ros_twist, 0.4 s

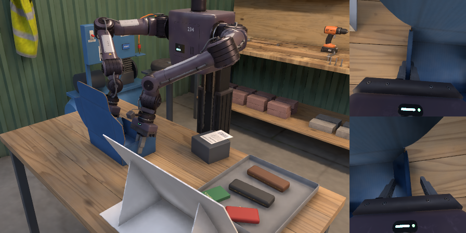R 541 -113 45, 35 1 -94, -4 -100 -2, 67. L 539 130 43, 34 -1 -94, -3 -100 0, 8. Base. Camera 1174 979 666, -64 -65 -41, -71 70 1

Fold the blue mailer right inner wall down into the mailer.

right_twist: {linear: {x: -0.002, y: -0.004, z: -0.003}, angular: {x: -0.02, y: 0.00, z: -0.02}}
right_gripper: {position: 0.067}
left_twist: {linear: {x: 0.000, y: 0.000, z: 0.000}, angular: {x: 0.00, y: 0.00, z: 0.00}}
left_gripper: {position: 0.000}
cmd_vel: {linear: {x: 0.000, y: 0.000}, angular: {z: 0.000}}
